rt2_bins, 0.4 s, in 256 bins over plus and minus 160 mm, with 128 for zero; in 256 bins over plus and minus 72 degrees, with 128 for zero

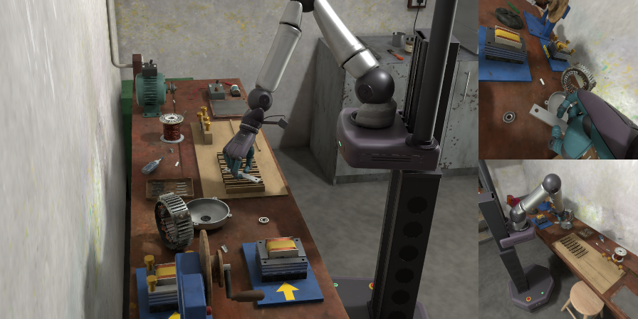R 445 108 133, -1 -2 -100, 54 84 -2, 7, tips 18 31 107, 20 61 109, 6 45 63, -10 42 56, -22 42 51. Base. Camera 387 1650 994, 4 -89 -46, -100 -5 2

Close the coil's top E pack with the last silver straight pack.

0 111 215 128 127 129 155 255 128 128 128 128 128 128 128 128 128 128 128 128 128 128 128 128 128 128
